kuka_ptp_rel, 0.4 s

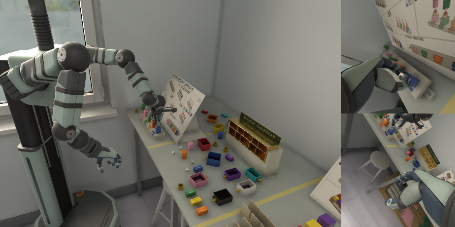R joints 119 10 -30 128 -57 18 -76, 384 -240 100, 0 -1 -100, 74 68 -1, 48, tips 13 9 105, 20 69 105, 6 70 105, -8 33 55. L joints 100 -16 22 62 72 -43 84, 500 171 82, 0 1 -100, 36 -93 -1, 27, tips 12 -20 105, 20 -59 106, 6 -59 105, -9 -34 55. Torso joints 812. Base. Camera 710 -904 708, -11 88 -46, 99 14 2

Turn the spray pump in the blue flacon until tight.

R: PTP_REL {A1 0.02, A2 0.01, A3 -0.01, A4 0.05, A5 -0.02, A6 0.01, A7 -0.05}
R: GRIP(48.4)
L: PTP_REL {A1 -1.99, A2 -2.79, A3 -8.09, A4 -5.44, A5 -3.29, A6 -12.41, A7 5.89}
L: GRIP(27.0)
